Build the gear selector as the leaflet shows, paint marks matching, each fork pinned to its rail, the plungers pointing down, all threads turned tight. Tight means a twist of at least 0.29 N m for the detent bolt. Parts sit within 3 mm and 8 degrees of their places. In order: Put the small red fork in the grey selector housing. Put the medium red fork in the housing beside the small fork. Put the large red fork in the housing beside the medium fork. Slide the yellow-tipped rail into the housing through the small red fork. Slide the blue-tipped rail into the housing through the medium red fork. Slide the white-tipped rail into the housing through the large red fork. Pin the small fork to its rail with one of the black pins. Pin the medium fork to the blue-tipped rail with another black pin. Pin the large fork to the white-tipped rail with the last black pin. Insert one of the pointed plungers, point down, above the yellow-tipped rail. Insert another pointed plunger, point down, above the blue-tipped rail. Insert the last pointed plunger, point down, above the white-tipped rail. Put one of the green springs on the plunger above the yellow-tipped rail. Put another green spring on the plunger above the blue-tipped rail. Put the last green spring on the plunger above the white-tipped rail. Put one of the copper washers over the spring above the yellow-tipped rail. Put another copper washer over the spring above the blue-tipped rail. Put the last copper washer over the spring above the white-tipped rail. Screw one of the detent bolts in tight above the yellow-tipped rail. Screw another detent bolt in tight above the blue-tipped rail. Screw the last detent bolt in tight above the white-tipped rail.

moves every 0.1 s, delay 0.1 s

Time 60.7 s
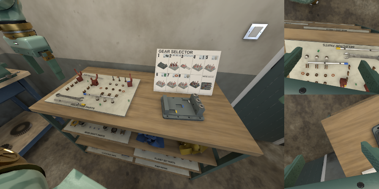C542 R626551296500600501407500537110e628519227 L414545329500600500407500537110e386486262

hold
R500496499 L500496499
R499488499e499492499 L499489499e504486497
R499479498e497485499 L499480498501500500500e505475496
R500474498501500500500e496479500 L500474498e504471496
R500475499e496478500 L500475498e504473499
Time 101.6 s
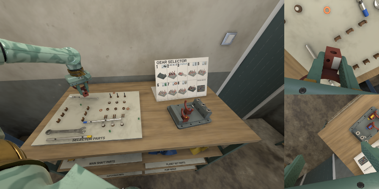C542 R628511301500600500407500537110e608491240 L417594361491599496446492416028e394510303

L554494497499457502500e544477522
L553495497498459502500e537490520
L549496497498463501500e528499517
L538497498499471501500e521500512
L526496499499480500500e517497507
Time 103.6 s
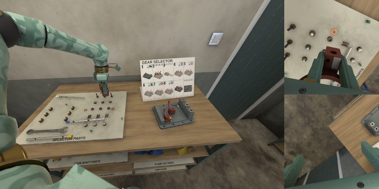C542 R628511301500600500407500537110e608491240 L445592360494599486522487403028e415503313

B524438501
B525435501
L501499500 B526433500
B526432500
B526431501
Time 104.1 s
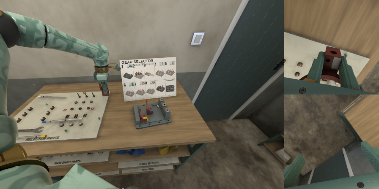C542 R628511301500600500407500537110e608491240 L445592360494599486522487403028e415503313

B526432501
B526434500
B525436500
B523439501
B522441501
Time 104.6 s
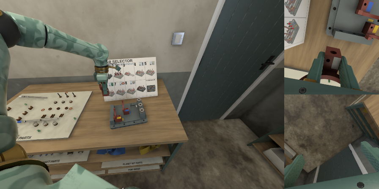C542 R628511301500600500407500537110e607491240 L445592360493599486522487403028e414503313

B521446500
B519451500
B517457501
B514463501
B511469500
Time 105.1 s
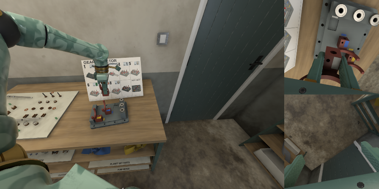C542 R628511301500600500407500537110e605491240 L445592360493599486522487403028e412503313

B509476500
B507483500
B504491500
hold
hold
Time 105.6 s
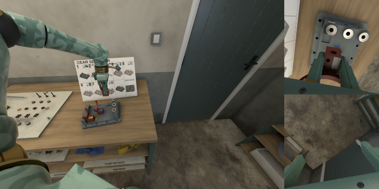C542 R628511301500600500407500537110e607491240 L445592360493599486522487403028e414503313

hold
hold
hold
hold
hold
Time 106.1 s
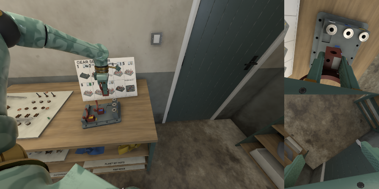C542 R628511301500600500407500537110e608491240 L445592360494599486522487403028e414503313

hold
hold
L499514500
L498531500
L497544500
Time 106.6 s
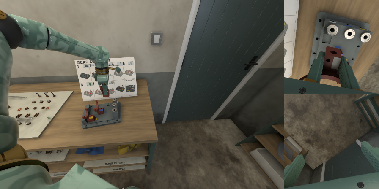C542 R628511301500600500407500537110e608491240 L445599360493599486522487403028e415506315

L497547500
L498541500501501500500
L499530500
L499516499
hold
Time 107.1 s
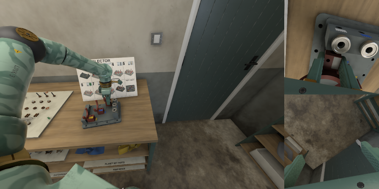C542 R628511301500600500407500537110e608491240 L444618360493599486521488403028e418516320

hold
hold
L500502499
L500505499499500500500
L500505499
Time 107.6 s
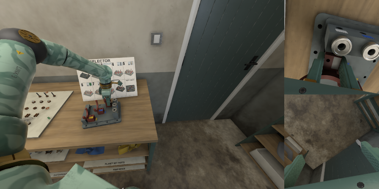C542 R628511301500600500407500537110e608491240 L444619360494599486521487403028e418517321

L500503500
L501500501
L502499502
L502499502
L501500501501500499500
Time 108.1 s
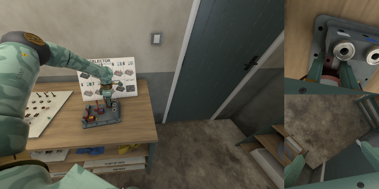C542 R628511301500600500407500537110e608491240 L444620360493599485521487403028e419518321

L500501500503500498500
L499502499506500497500
L499502499507500497500
L499501498507499497500
L499501498506500497500
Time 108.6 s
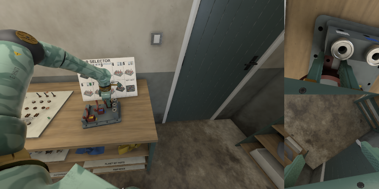C542 R628511301500600500407500537110e608491240 L444622360498600495521495402028e414517319

L499500498504500498500
hold
hold
hold
L500500499500500500514
hold
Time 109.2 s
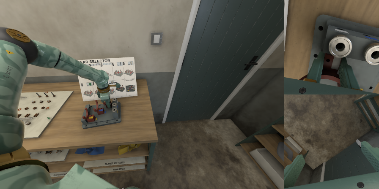C542 R628511301500600500407500537110e608491240 L444622359500600499521499402029e413516318

hold
hold
L500494500e494500497
L500483500e491493493
L501470500e492484490
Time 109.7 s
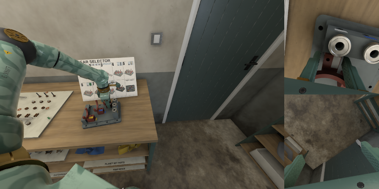C542 R628511301500600500407500537110e608491240 L444619359500600499521499402042e411515317

L503459500e495478489
L500459500500503500500e492480487
L492467501500508500500e489488488
L485479503499513500490
L480489504500516500500
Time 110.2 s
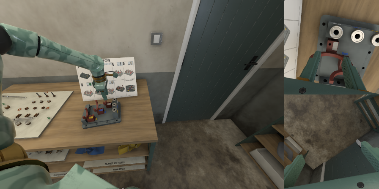C542 R628511301500600500407500537110e607491240 L441601361500600499510499401040e405507311

L477494504500517500500
L477496503500517500500
L477496504500517500500
L477496504500517500500
L479496503500516500500
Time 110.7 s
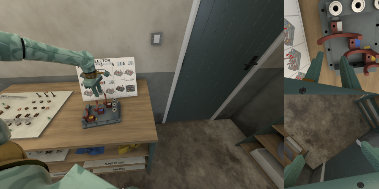C542 R628511301500600500407500537110e608491240 L429599363501600499479500402032e396512306

L481497503500515500500
L486497502501511500500
L493499501
L498499500500501501500
hold
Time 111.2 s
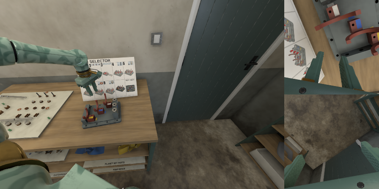C542 R628511301500600500407500537110e608491240 L423598364501600500463500407032e393514304

hold
L500500499 B500501501
B499505503
B497510506
B495515510
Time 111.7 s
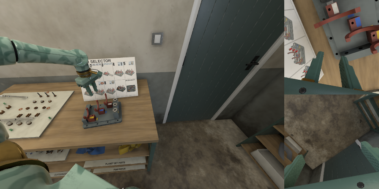C542 R628511301500600500407500537110e608491240 L423597364500600500463500407032e393514305

B494520514
B493526517
B492531520
B490534522
B489538525
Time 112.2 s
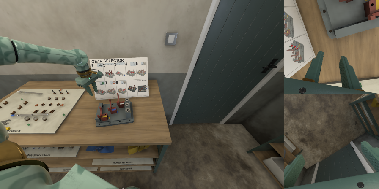C542 R628511301500600500407500537110e607491240 L423598364500600500463500407032e393514304

B488542527
B487545529
B486547531
B485549532
B485549532
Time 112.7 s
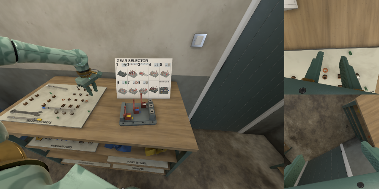C542 R628511301500600500407500537110e608491240 L423598364500600500463500407032e393514304

B485550533
B485550533
B485550533
B485548532
B486547530
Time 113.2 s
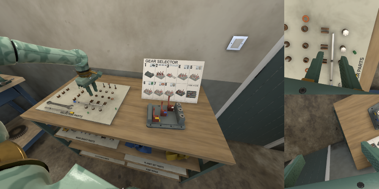C542 R628511301500600500407500537110e608491240 L423598364500600500463500407032e393514304

B487545529
B488541527
B489538525
B490534522
B491530520
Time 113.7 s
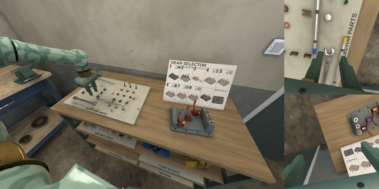C542 R628511301500600500407500537110e608491240 L423598364500600500463500407032e393514304

B493525517
B495520513
B496515510
B497510506
hold
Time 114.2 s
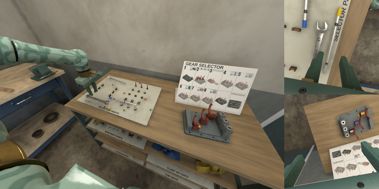C542 R628511301500600500407500537110e608491240 L423598364500600500463500407032e393514304

hold
hold
hold
hold
hold
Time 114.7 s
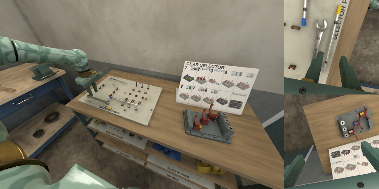C542 R628511301500600500407500537110e608491240 L423598364500600500463500407032e393514304

hold
hold
L500511500
L499524500
L499533501
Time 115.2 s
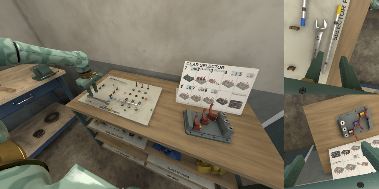C542 R628511301500600500407500537110e608491240 L423603364500600500463500407032e394516306

L500535502
L500530501
L500522500
L499511500
hold
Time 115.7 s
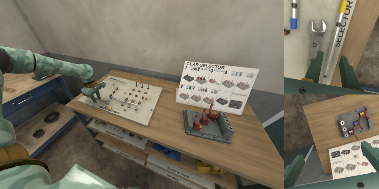C542 R628511301500600500407500537110e608491240 L423616364500600500463500407032e397521310

hold
hold
L502513499
L503526498
L502527499
L501519500501500500500
